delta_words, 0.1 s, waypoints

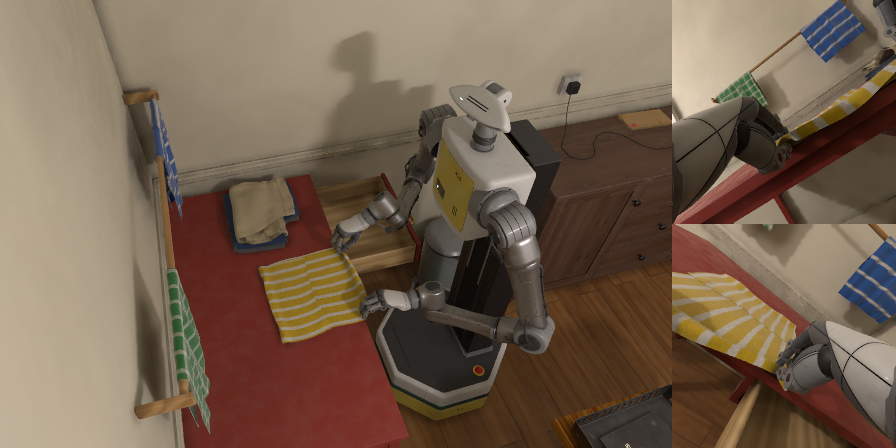R 29 1502 1250, -29 95 -11, -89 -31 -33, 0, tips 19 53 130, 26 63 136, 6 58 134, -11 55 131. L 106 1521 998, -75 64 -16, 63 77 13, 0, tips 19 -51 128, 24 -65 134, 6 -65 133, -11 -65 131. Base. Camera 2328, 0 74 68, 100 0 0

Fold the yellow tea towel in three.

R right 0 tipaway 0t502523487i496477489m500492496r500500500 L right 3 up 5 tipaway 0t500488496i498514496m500506499r500503500 B499500500
